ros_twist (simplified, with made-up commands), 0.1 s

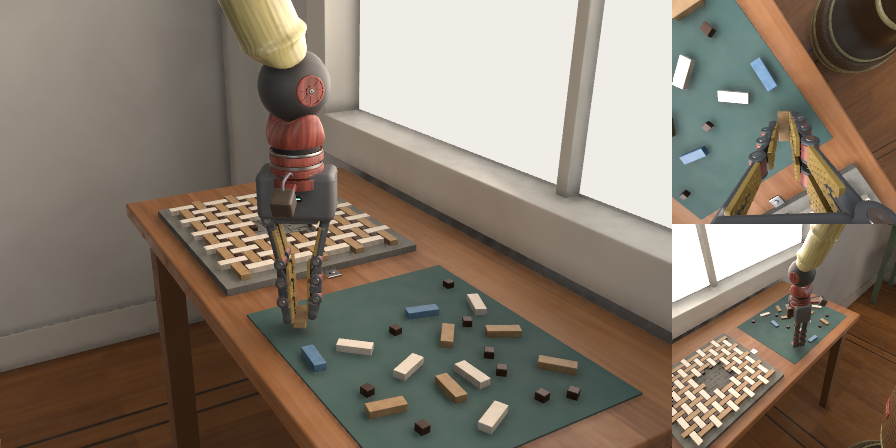R 539 -169 39, 0 -1 -100, -59 81 -1, 15. Camera -22 -734 469, 69 62 -38, 67 -74 0

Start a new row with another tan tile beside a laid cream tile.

twist: {linear: {x: 0.105, y: 0.112, z: 0.092}, angular: {x: 0.04, y: 0.00, z: 0.26}}
gripper: {position: 0.013}
